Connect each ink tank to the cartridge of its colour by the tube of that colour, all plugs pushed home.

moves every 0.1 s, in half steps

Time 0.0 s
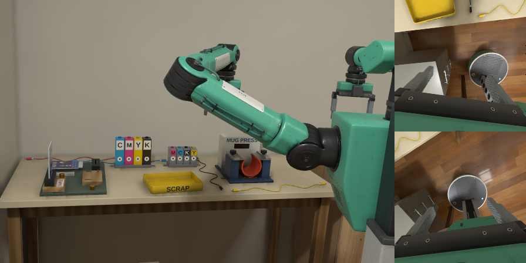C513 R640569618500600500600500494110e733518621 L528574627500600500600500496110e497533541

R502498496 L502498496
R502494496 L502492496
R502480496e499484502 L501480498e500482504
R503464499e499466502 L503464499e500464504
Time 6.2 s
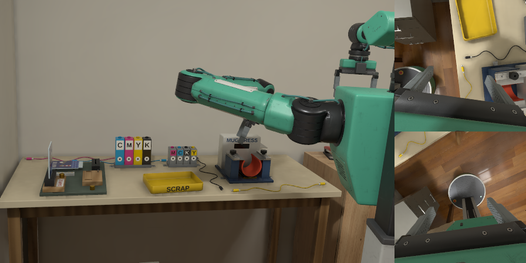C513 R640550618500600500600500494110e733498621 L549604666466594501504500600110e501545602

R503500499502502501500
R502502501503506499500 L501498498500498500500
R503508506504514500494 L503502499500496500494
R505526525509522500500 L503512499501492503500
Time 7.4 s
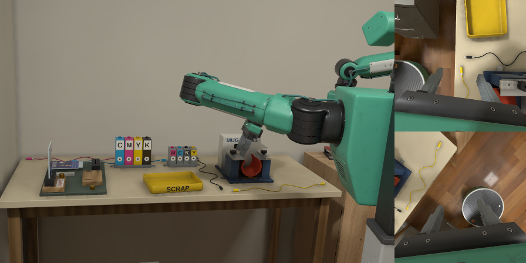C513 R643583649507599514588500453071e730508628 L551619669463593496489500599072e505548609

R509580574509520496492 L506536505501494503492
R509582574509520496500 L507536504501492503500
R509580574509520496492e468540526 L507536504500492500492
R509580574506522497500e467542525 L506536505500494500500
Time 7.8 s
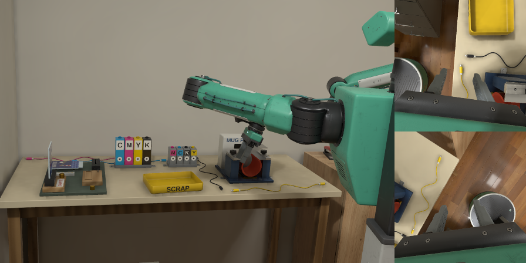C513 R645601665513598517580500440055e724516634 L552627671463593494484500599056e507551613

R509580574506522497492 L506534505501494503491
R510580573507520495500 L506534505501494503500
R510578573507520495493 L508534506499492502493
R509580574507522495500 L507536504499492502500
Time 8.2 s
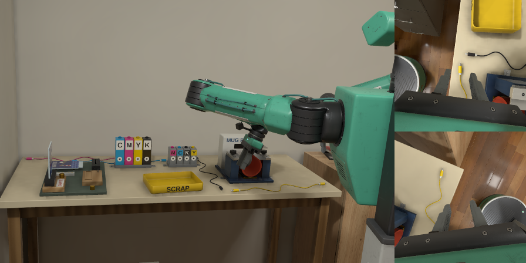C513 R646618681520596519570499429040e717527639 L553635672461592491479501598040e510554616

R509580574508524493494 L507536504499492502495
R509580574508526493500 L507536504502492501500
R508578572508528493497 L506534505502490501496e520510522
R509578570509530491500 L506534505499490502500e520510522
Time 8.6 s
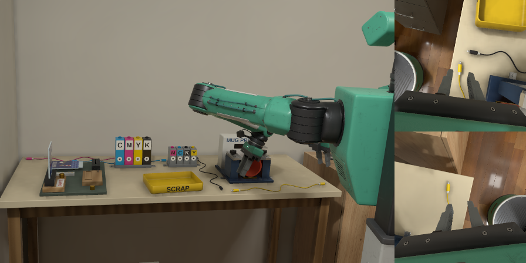C513 R648636697529594518555500416031e707541643 L554643674461591489473500596031e513558620

R509572565507530490500 L506530505499490502500
R507560556506528492500e443590502 L506526501499490502500
R506544541505524494500 L504518500501492503500
R506532528505518494500e461566493 L505512498501494503500
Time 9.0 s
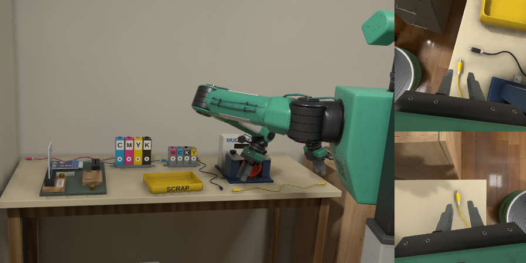C513 R650648708538591515538500407031e695558644 L555649675460591486467500594031e516559623

R505518516503510495500e471554494 L503508499
R503506506501504498500e483532498 L501502498500498500500
L501498498
hold
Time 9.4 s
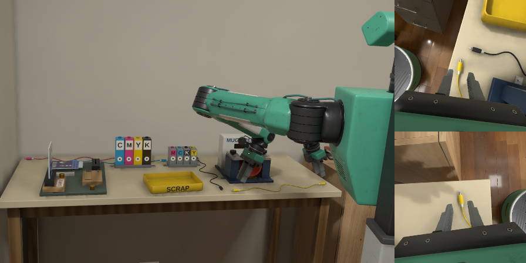C513 R650650710540590515535500406031e692563643 L555650675460591485465500594031e516560623

R502498496
hold
hold
R503496495
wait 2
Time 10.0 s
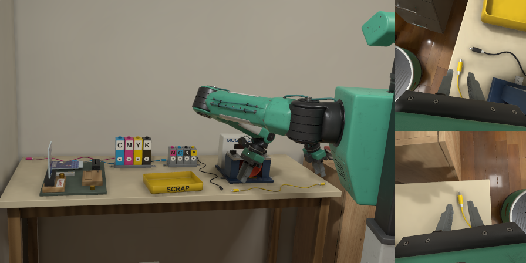C513 R650649710540590515535500406031e693563643 L555650675460591485465500594031e516561623

hold
R507512499500502500496 L496510495500500500497
R511526501500502500492 L488522494
R514540503 L484536492500498500495
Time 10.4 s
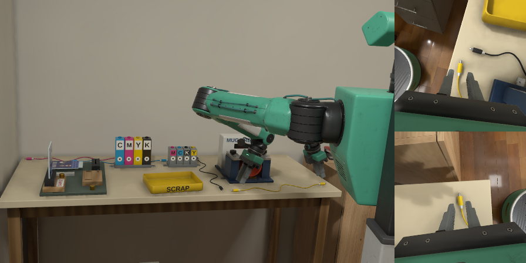C513 R651652710540590515534500406023e692565643 L554652674460591485465500594028e516562623

R512544502 L484542492500498500494
R511540501 L490538493
R509528500 L496526495
R505512498 L500512496
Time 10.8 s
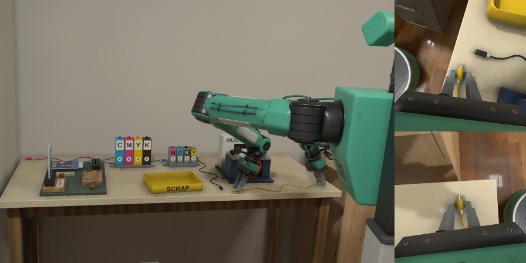C513 R653661711540590514534500406023e691571643 L551660673461591485464500593022e516566623

R504504497499500502497
R502498496499500502497
L501498498
hold
hold
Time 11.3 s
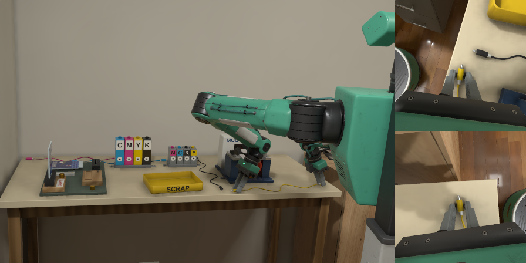C513 R653661711540591514534500406020e691572643 L551661673461591485465500593021e516566623

R502498496500500500480 L501498498500500500479
hold
hold
hold
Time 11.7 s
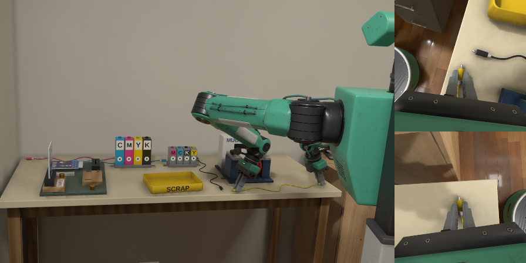C513 R653661711540591514534500406010e691572643 L551661673461591485465500593011e516566623

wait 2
R503482499 L501482498
R503462499 L501462498
R504432497 L503434499
R502412496 L504414497e488460492
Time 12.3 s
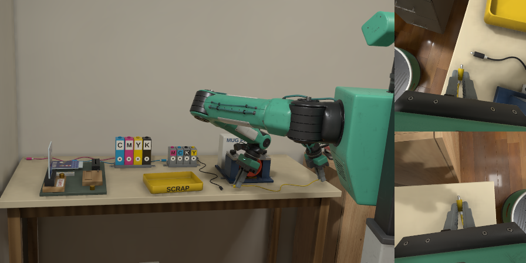C513 R653654711540591514534500406010e694566643 L551654673461591485465500593010e514563621

R502398496 L502398496
R502392496 L501392498
R502390496 L501392498499500502500
R504392497 L501394498e496456491
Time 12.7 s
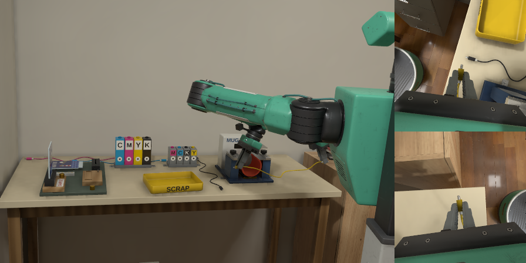C513 R653632711539591514534500406010e698552644 L551632673461591485465500594010e511554618

R504394497 L501394498
R504398497501500498500 L501398498
R504410497 L501412498
R501426498 L501426498
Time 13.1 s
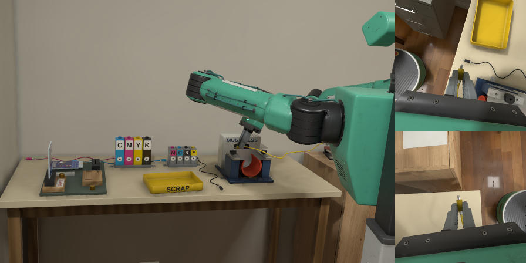C513 R653612711540591515534500406010e700541643 L551612673461591485465500594010e509546615

R501446498 L501446498
R501462498 L503462499
R504480497 L501480498
R504492497
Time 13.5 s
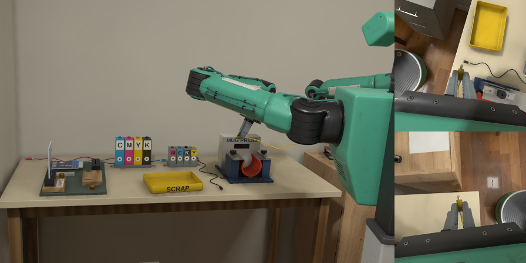C513 R653603711540591514534500406010e700536642 L551604673461591485464500593010e509544614

hold
hold
hold
L504498497 B504503504
B511509513
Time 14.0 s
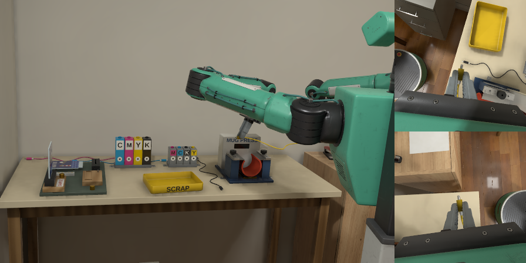C513 R652603711540591515534500406010e700536643 L550604673460591484464500593010e509544614

B521517524
B529525534
B537532543
B543538550
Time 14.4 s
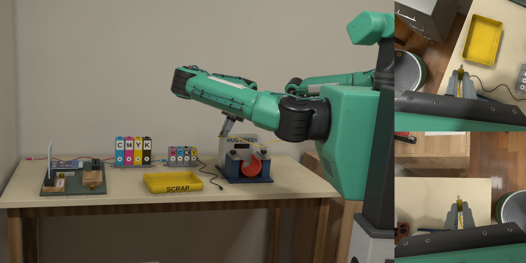C513 R632603721539591517541500409010e680537658 L533604675462590482457500590010e493544613

B547542556
B549545559
B550545560
B549544559
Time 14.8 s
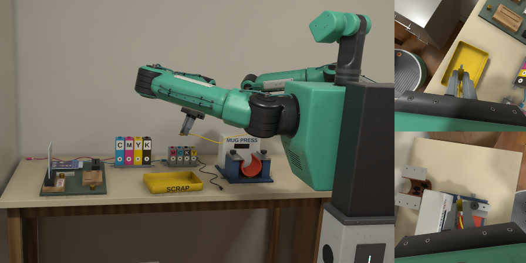C513 R576604737535590524557500418010e640536683 L487604674466591475441500581010e463544606

B546541556
B542537550
B536531542
B529525534
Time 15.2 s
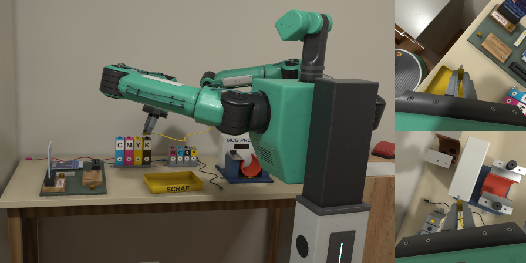C513 R531604743531590529569500427010e603536698 L452604667470591470430501571010e439544596

B520517524
B510509513
hold
hold
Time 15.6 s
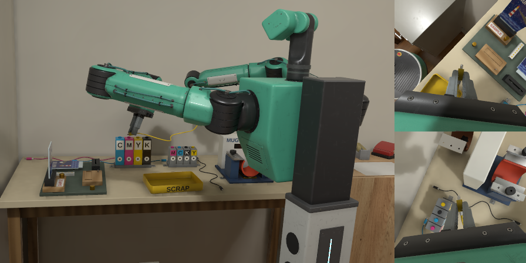C513 R517603742530590531572500431010e591536702 L442604664472591469427501568010e431544592

hold
hold
L496502500500500500500
hold
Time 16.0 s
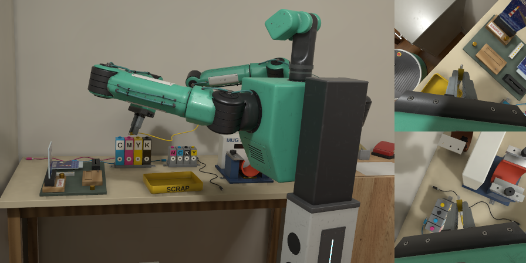C513 R518604742530590531572500431010e590536702 L442604664471591469427500568010e432544592

hold
hold
hold
hold
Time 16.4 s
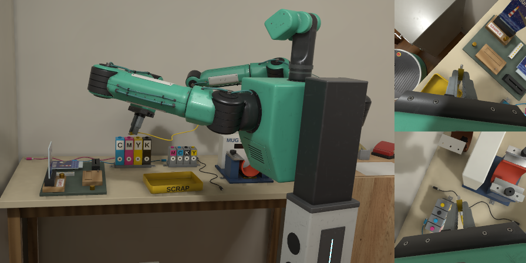C513 R518603742530590531572500431010e591536702 L443604664471591469427500568010e431544592

R501504498500496500500 L502502505500510500500
R502508496500490500500 L501508512500522500500
R500518496500480500500 L501518523500540500500
R498526495500474500500 L500526536502552501500
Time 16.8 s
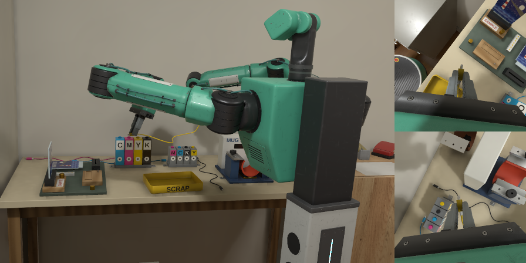C513 R517606742527590533577500436010e592537702 L442606666467591473438501579010e432545593

R497534494500472500500 L501532546502560501500
R497540494499470502500 L500538552502564501500e505506521
R496546491499468502500 L501546559500566500500
R494550490499468502500 L502548566502566501500
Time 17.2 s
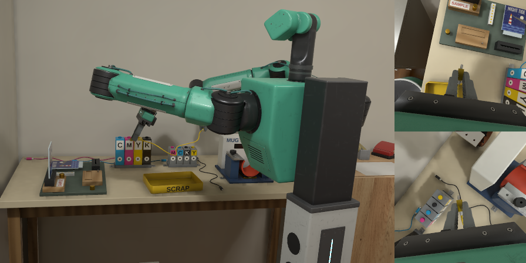C513 R516614741519591538589500454010e594539705 L442614677458590491479500598010e432546597

R492556489500470500500 L503554572503566499500
R492560489500470500500 L504558574503566499500e506522528
R492558489500470500500 L504558574500566500500e509520531
R495556488499468502500 L505554573502566501500e508526529
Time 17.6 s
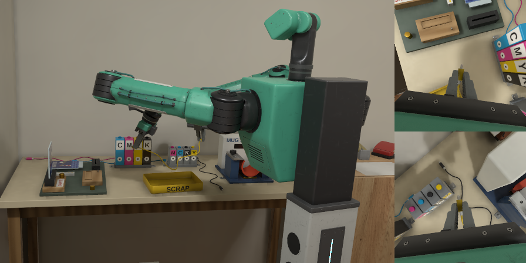C513 R514627739511591541597499475010e595545706 L442626693459591511526500596010e434551603

R495554488501468503500 L508552567503566499500e505528521
R492550489501470503500 L507548565503566499500e507524522
R492546489500470500500 L508546558502566501500
R494544490500468500500 L507542556500566500500
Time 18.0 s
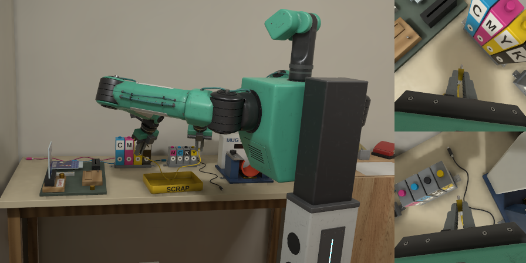C513 R512638737501591542600500498010e597550708 L443638706469591529568500573010e435556607

R496538491500468500500 L507536551501564498500
R495538493500472500500 L509536548503562499500
R494534499500476500500 L507532547503554499500e512526529
R494530508499480502500 L504530545502544501500e516522538
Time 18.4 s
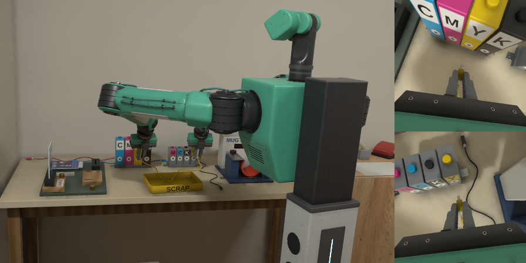C513 R510646736493591542598500519010e598555709 L444646717485591539593500537010e436561610

R495520518499486502500e496522500 L500522538500528500500
R496514521 L498512530500512500500
R496504512 L498502517
hold
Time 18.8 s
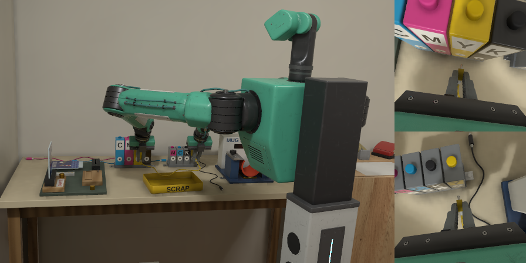C513 R509650739489591540597500525010e597558709 L443650724490591541597500525010e439563616

hold
L504496497
R504498502 L503498499
R503502506500502500500 L496502500500502500500
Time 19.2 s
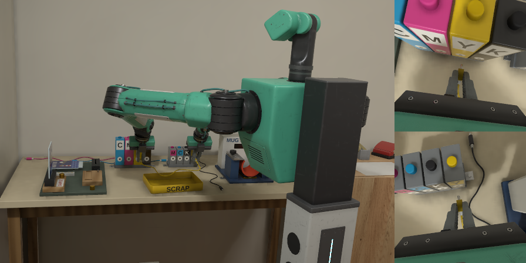C513 R509650740489591541597500525010e597558709 L443650724490591541597500525010e439563616

R504506509 L489506503500504500500
R501504512500502500500 L492504507
R500500513 L497500510
R499498511 L501498512499500502500
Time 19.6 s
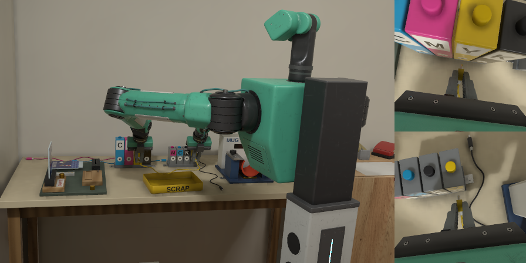C513 R508651742490591541597500523010e597559708 L441651725491591541597499524010e439565617

R500498509 L501498512
R500498509 L499496511
R500498509 L498496508
R500498509502500501500 L501496507
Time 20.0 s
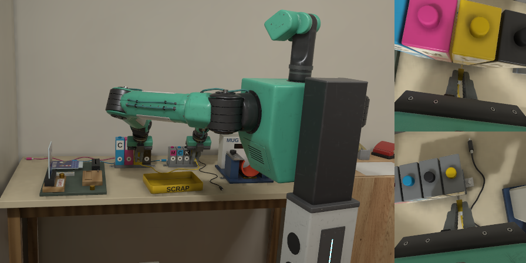C513 R508651745490591541597500523010e596560708 L440651728490591541597500524010e441565619

R501496512 L502496510
R502496514 L502496510502500501500
R502496517504502500500 L501496512504500500500
L501496512
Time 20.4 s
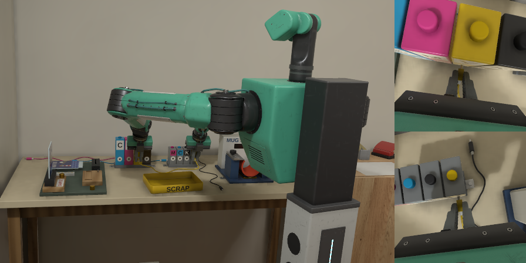C513 R508651745490591541597500523010e596561708 L440651729490591541597500524010e442566620

hold
hold
hold
R504496518 L500496513
